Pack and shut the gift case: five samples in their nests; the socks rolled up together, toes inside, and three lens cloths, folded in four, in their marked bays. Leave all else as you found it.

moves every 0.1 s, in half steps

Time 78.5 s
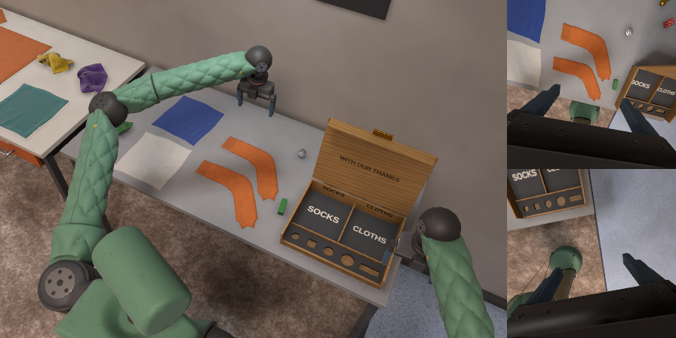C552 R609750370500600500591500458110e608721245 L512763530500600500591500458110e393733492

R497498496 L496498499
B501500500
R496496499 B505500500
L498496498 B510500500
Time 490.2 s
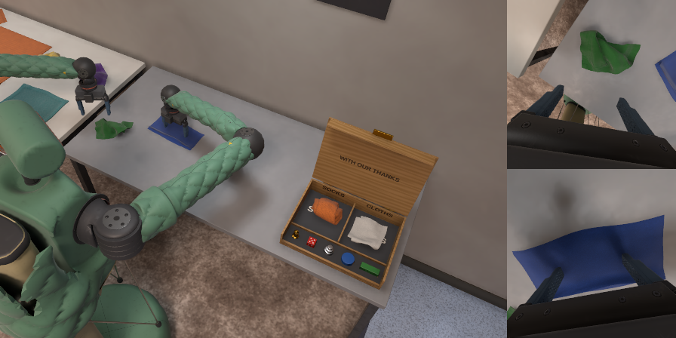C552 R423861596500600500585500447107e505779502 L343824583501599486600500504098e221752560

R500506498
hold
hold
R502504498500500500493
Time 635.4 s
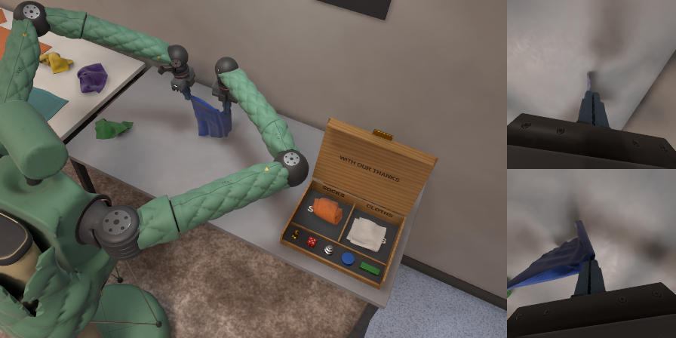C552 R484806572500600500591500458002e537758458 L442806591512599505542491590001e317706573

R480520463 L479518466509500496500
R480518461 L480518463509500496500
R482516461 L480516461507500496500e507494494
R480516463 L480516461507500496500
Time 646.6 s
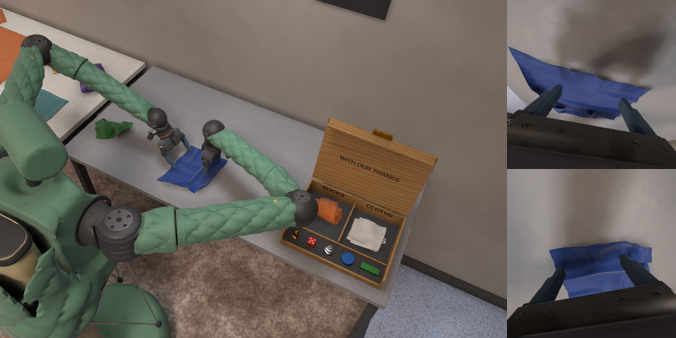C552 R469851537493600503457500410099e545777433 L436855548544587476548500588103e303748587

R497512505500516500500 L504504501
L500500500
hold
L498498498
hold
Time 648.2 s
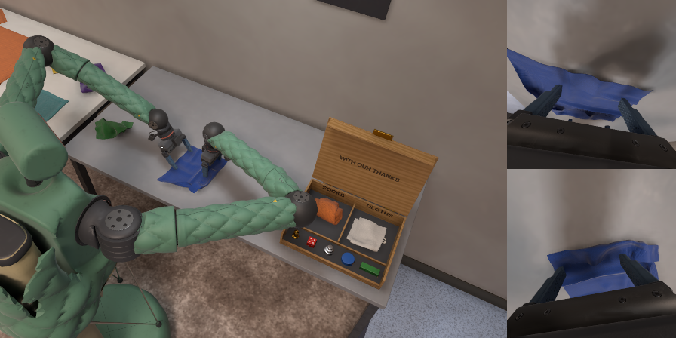C552 R469854537493600503453499412099e545779434 L437857548544587476548500588103e304749587

R498512498 L498508498
R500512498 L498506498
R500512498 L498506498
R500510498 L498506498
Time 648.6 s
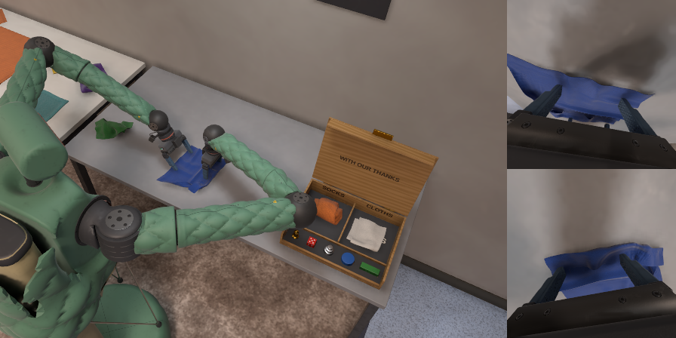C552 R469858537493600503453499412099e545780434 L437859548544587476548500588103e305750587

R498508498 L498504498
R498506498 L498502498
R498506498 L498502498
R500506498 L498502498
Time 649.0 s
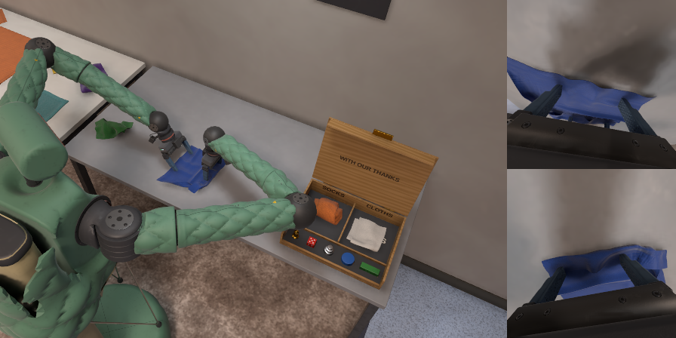C552 R469860537493600503453499412099e545781434 L437860548544587476548500588103e305751587

R500504500 L498502498
R498502500 L498502498
R498502498
R498502498 L498504498
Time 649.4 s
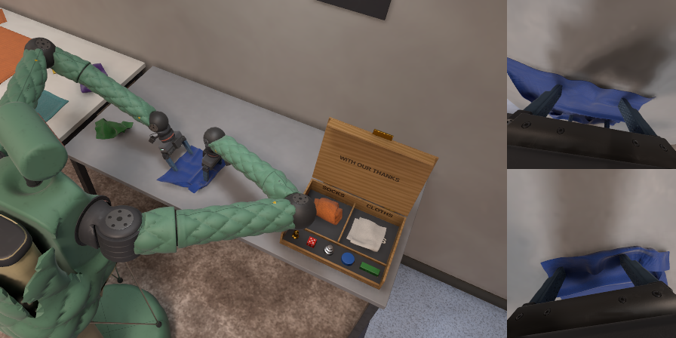C552 R470861537493600503453500412099e545782434 L437860548544587476548500588103e305751587

hold
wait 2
R500500498
R503502495
R509502492
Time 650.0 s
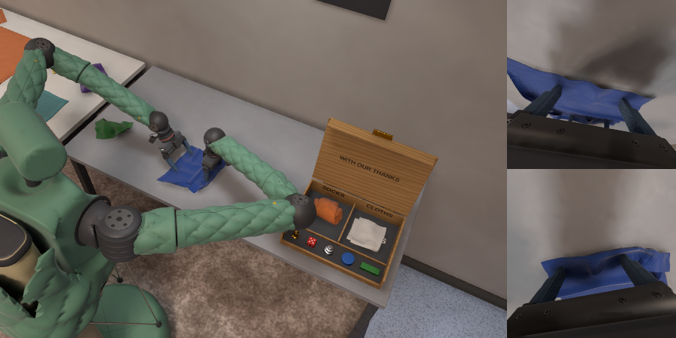C552 R470861536494600504453500412099e545782433 L437860548544586476548500588103e305752588

R512502491 L498504498500500500500
R514502489
R516502489e501496494
R518502488
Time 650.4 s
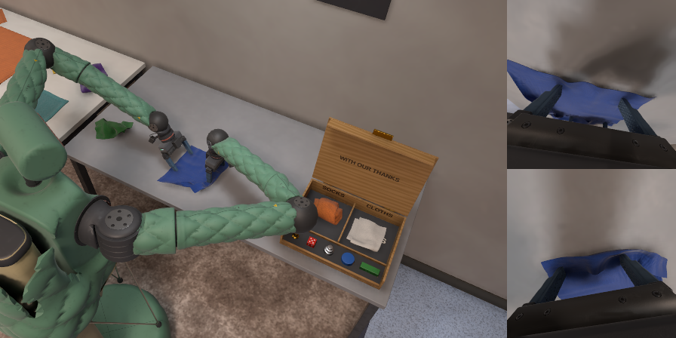C552 R474861535493600504453500412099e545781430 L437860548544586476548500588103e305752588

R518502488
R518502486
R518502486
R518502486
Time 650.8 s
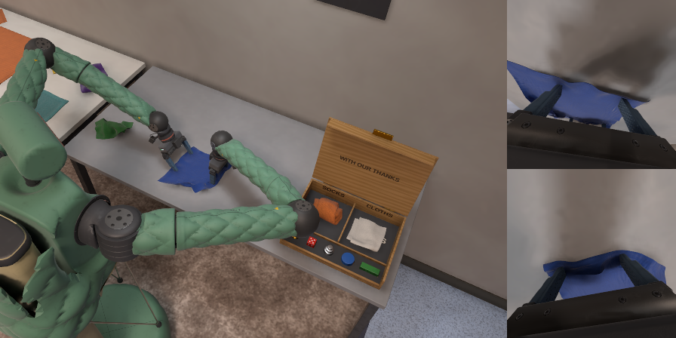C552 R477861533493600504453500412099e546781426 L437860548544586476548500587103e305752588

R518502488500502498500
R518502488
R516500489
R512500491
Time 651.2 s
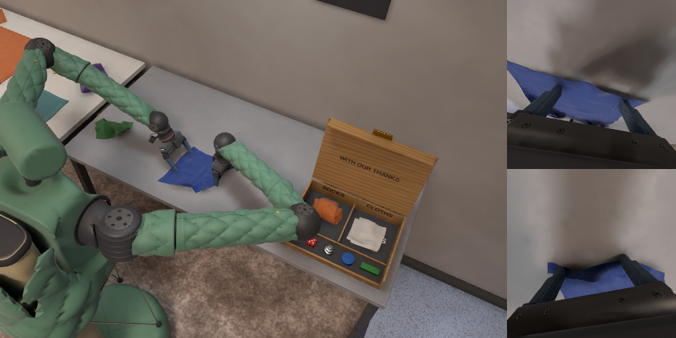C552 R481861531494600504453501412099e547780423 L437860548544586475549500587103e305752588

R509500492
hold
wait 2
R501500496
R505500495
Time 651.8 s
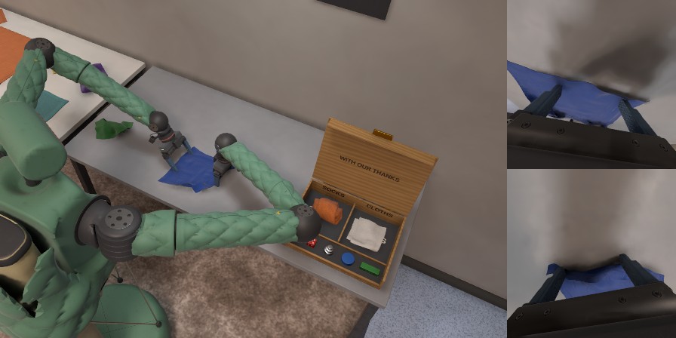C552 R482861530494600504453501412099e547780421 L437860548544586475549500587103e305752588

R509500494
R511500492
R512500489
R512500489498500500500
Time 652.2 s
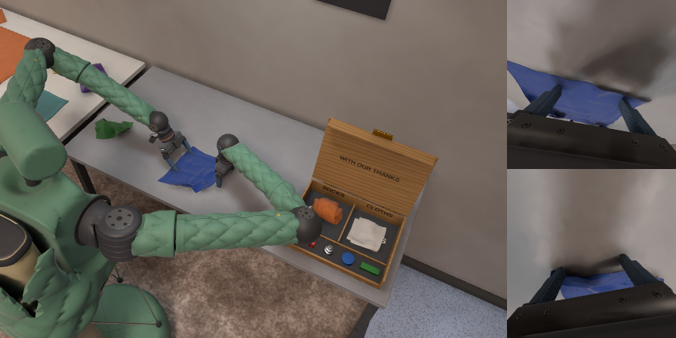C552 R484861529494600504452501412099e547780419 L437860548544586476549500587103e305752588

R514500489
R516500490
R514500491
R512500491
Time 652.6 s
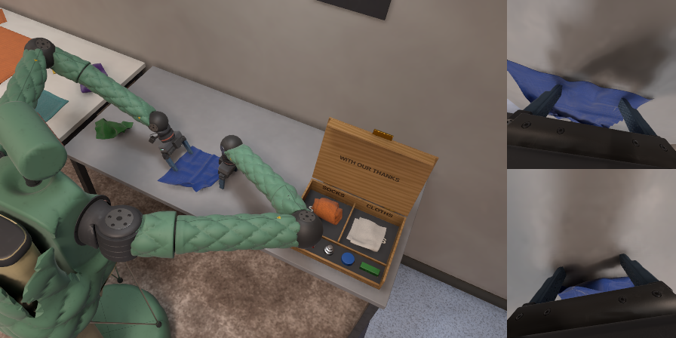C552 R487861527494600504452500412099e548780416 L437860548544586476548500587103e305752588

R509500492
R505500493
R503500495
hold
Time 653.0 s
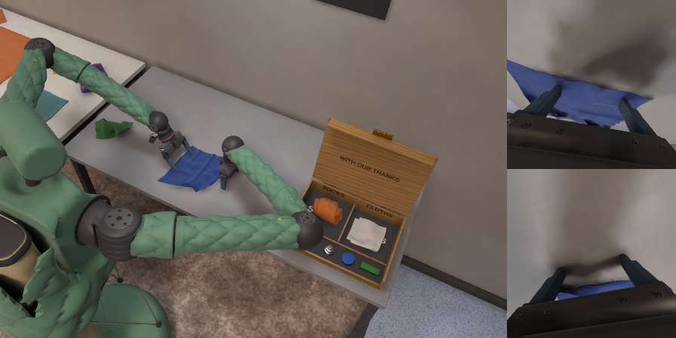C552 R488861527494600504453500412099e548780415 L437860548544586476548500588103e305752588

hold
hold
R498488498
R496478499500502500494
R484464501500502500500
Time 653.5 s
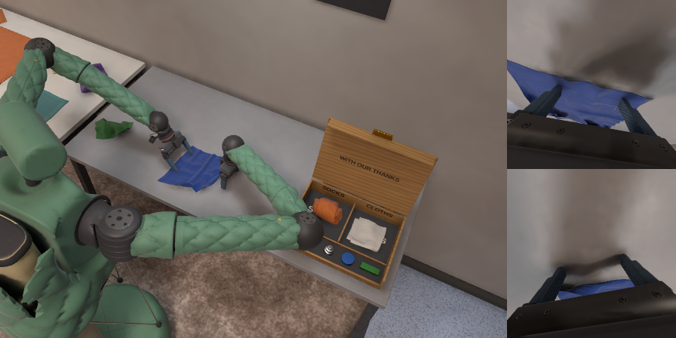C552 R488860526494600504452500412099e548779414 L437860548544586476548500587103e305752588

R470458504500504498489e498484529
R453468508500506498500e495490544
R439484511500508498497
R435494509498510500500
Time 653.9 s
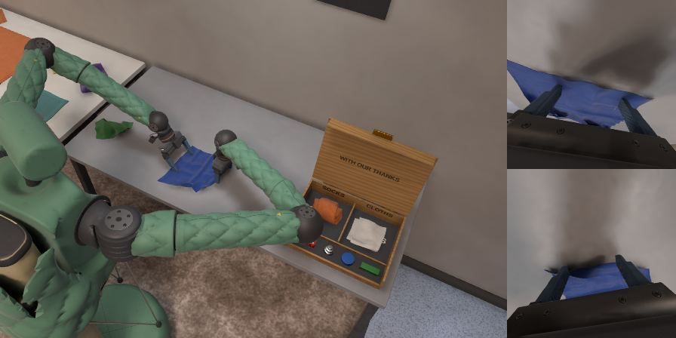C552 R480854528495600503449500414085e548777420 L437860548544586476548500588103e305752588

R438494509498510500496
R442496508500508500500
R446498507500508498497
R452498506500508498500
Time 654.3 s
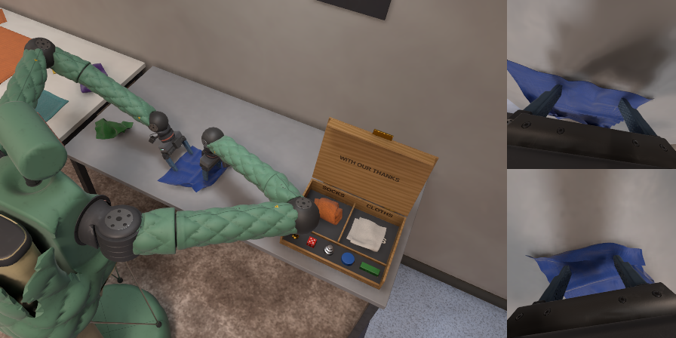C552 R468854530495600503443500418078e546779429 L437860548544586476548500588103e305752588

R454500505500506498500
R460506504500504500500
R468514503500504500500e490510533
R478518502e493506526
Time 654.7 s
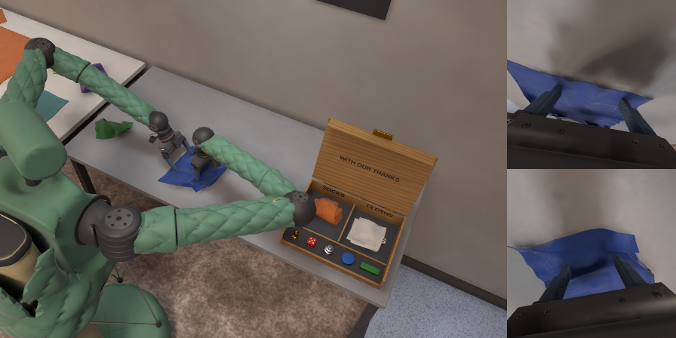C552 R460856531496600503440500420078e544781436 L437860548544586476548500588103e305751588

R486520501
R490520500
R492516500
R494512499
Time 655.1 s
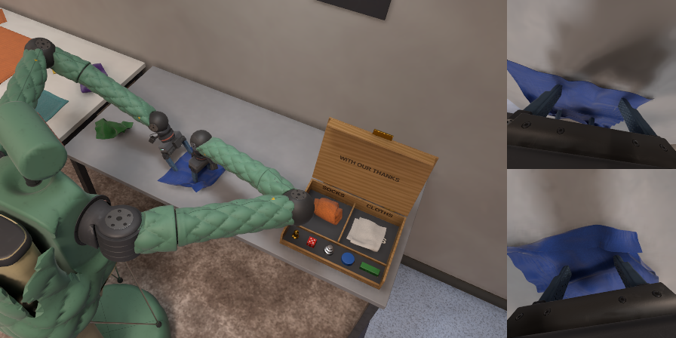C552 R458860531496600503440500420078e544782438 L437860548544586476548500588103e305752588

R494508499
R496504499
R498500498500500500497
R498500498
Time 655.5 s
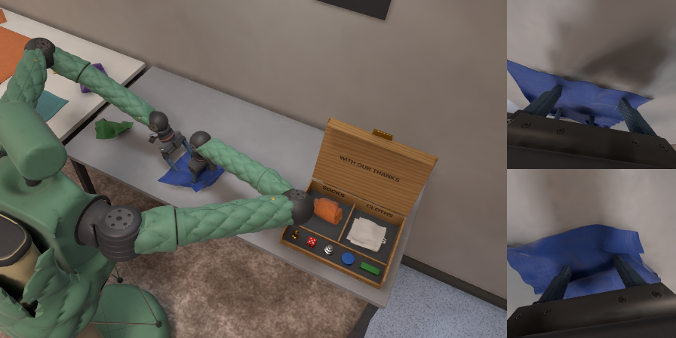C552 R458861531496600503440500420078e543783438 L437860548544586476548500588103e305752588

hold
hold
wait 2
R499500496
R503500495
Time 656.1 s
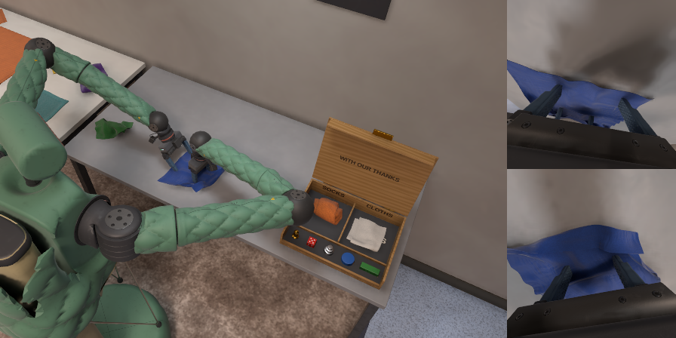C552 R458861531496600503440500420075e543783438 L437860548544586476548500588103e305752588

R509500492
R512500489
R514500487
R513500485
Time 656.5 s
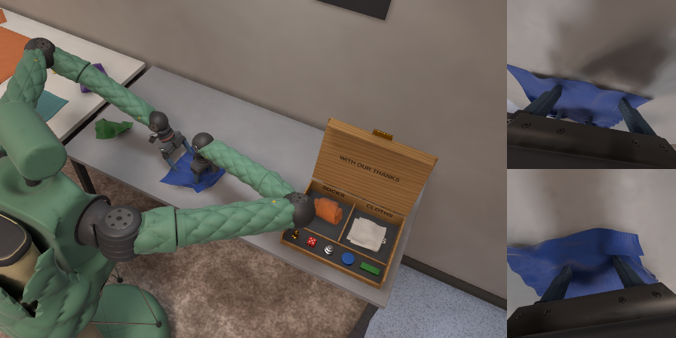C552 R461861529496600503440500420075e544783435 L437860548544586476548500588103e305752588

R515500485
R516500487
R518500486
R518500486
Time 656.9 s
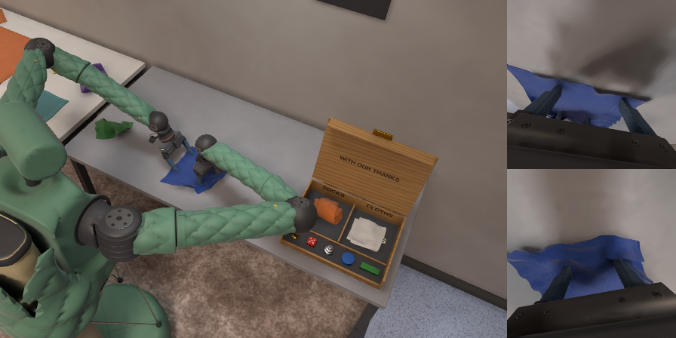C552 R464861527496600503440500420075e545782431 L437860548544586476548500588103e305752588

R517500484
R517500484
R518500486
R518500486
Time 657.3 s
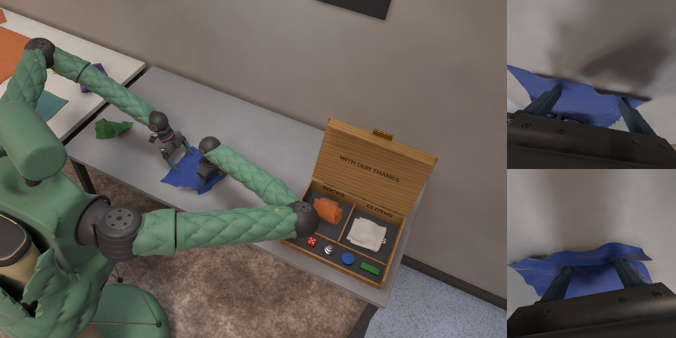C552 R468861524496600503440500420075e546782426 L437860548544586476548500588103e305752588

R518500486
R517500484
R515500485
R515500485
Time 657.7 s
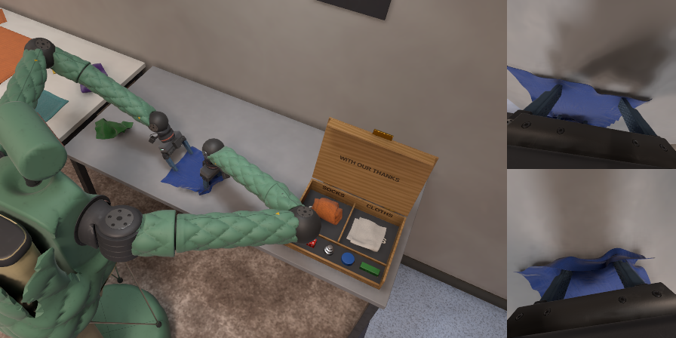C552 R471861522496600503440500420075e547781421 L437860548544586476548500588103e305752588

R516500487
R514500487
R510500490
R509500492e500496500
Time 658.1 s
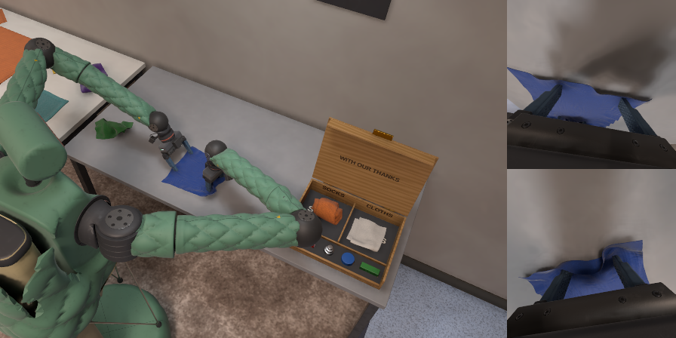C552 R473861520496600503440500420075e547781418 L437860548544586476548500588103e305752588

hold
hold
hold
hold
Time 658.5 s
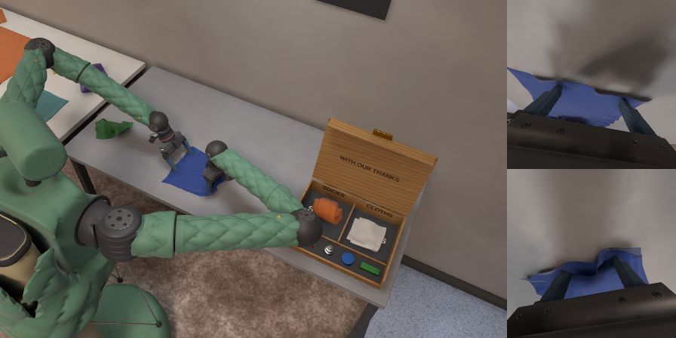C552 R474861519496600503440500420075e548780417 L437860548544586476548500588103e305752588

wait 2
R503500495
R507500493
R510500490
R514500487
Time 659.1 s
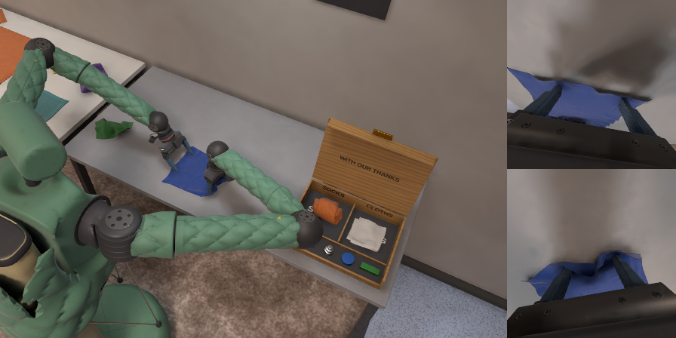C552 R475861519496600503440500420075e548780415 L437860548544586476548500588103e305752588

R517500484
R521500481
R521500481
R519498484
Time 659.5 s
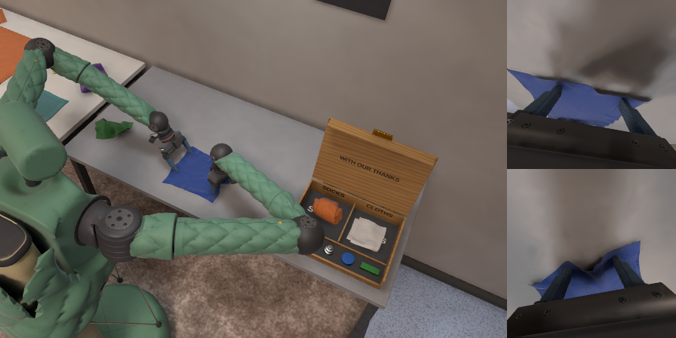C552 R479861516496600503440500420075e548780410 L437860548544586476548500588103e305752588

R518492486
R516484487
R509476492
R504474497
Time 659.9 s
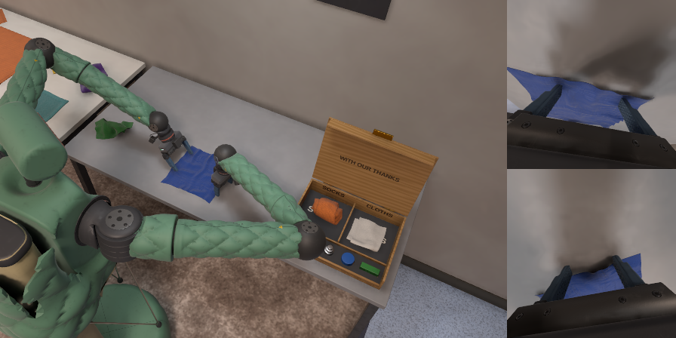C552 R482859513496600503440500420075e549778406 L437860548544586476548500588103e305752588

R498474502
R495474505
R495472507
R495472505
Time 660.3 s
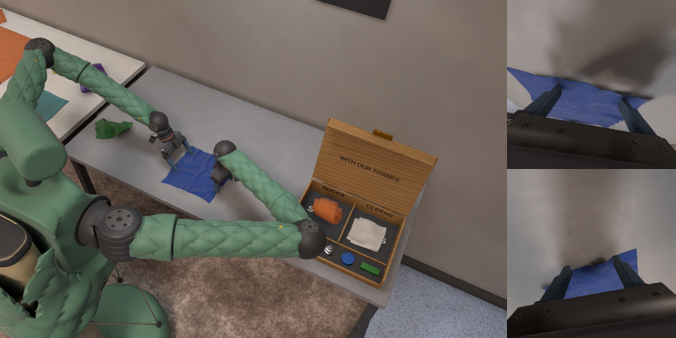C552 R482854514496600503440500420075e549777406 L437860548544586476548500588103e305752588

R495474505
R495476503e500490512
R496482503
R496488503
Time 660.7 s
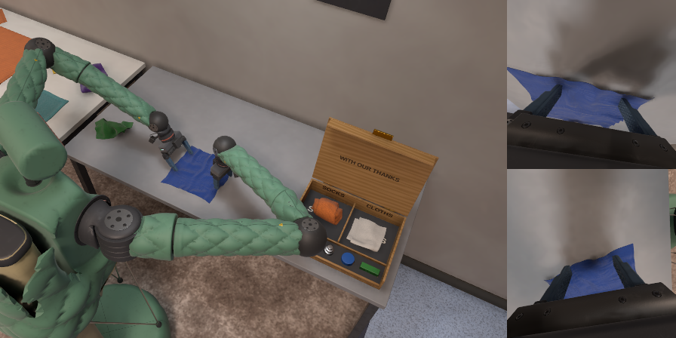C552 R482850515496600503440500420075e549775407 L437860548544586476548500588103e305751588

R496492501
hold
hold
hold
R496498503500496500495 L496492499500500500497
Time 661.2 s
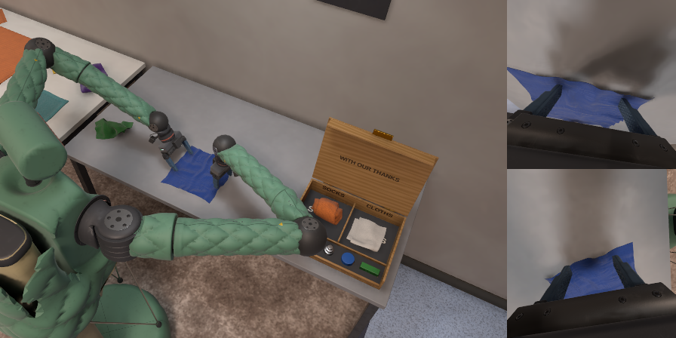C552 R482849515496600503440500420075e549775407 L437860548544586476548500588103e305752588

R494498509500492498484 L494482499500500502490
R491500516497490496500 L493472497503500505500
R488504519497488496479 L493470493507498513479
R491506514500490498500 L492476491512498520500
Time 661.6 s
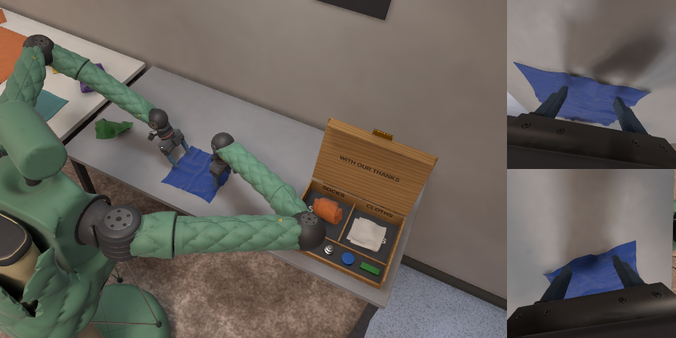C552 R480850518497600501445500416074e548775412 L436856548540589478548500588079e306747587

R492506510500490498476 L492486491516498527487e571444485
R493506507500492498500 L493494493516498529500e578446482
R492506510500494498497 L491494496514498530489
R494506509500496498500 L491496496514498528500
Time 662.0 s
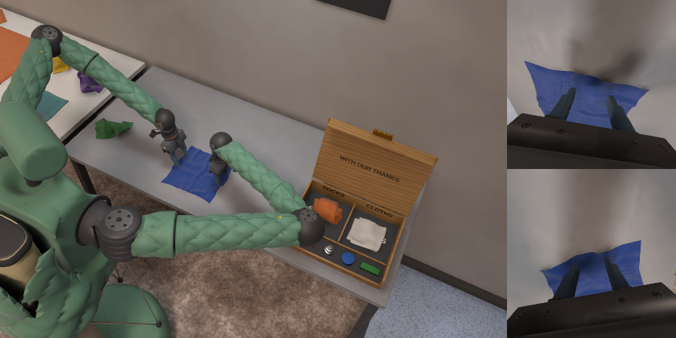C552 R480851520498600501450500413047e548776416 L435854547525596487547500588057e319734583

R494506509500494498496 L491496496513498524491
R493506506500494498500 L491498494513498522500
R495506505500496498500 L493500495510500520496
R495508505500498498500 L495504495510500516500
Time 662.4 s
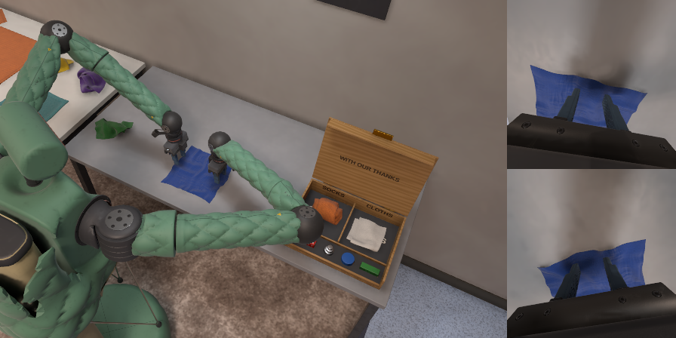C552 R479854522499600500453500411043e548777419 L434854546506600497546500589042e331727579

R495514505500498498500 L495508495507500513500
R495520503 L495512495
R496522501e497506515 L497518496
R496522499 L497520496
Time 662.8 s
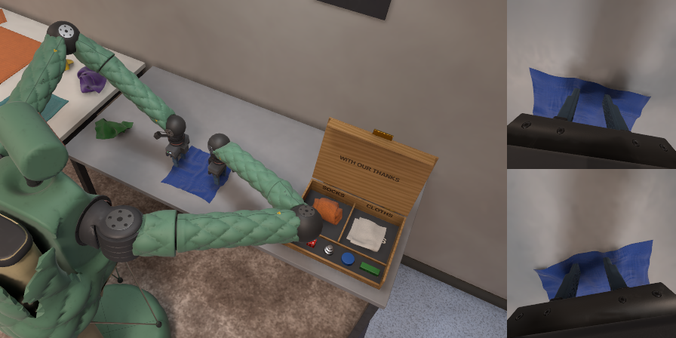C552 R478857523500600500454500411043e547778421 L433857546500600500546500589042e336727578

R498518500 L498520498
R498514498 L498516498
R498508498 L498510498
R498504498
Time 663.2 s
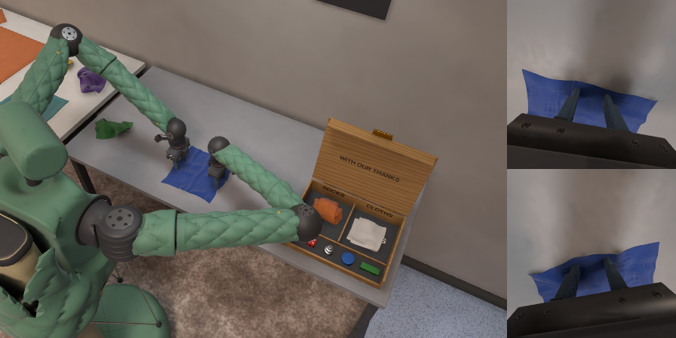C552 R478861523500600500454500411043e547779421 L434861545500600499546500589042e338730579

R498502498500500500497
R498502498500500500496
hold
hold
hold
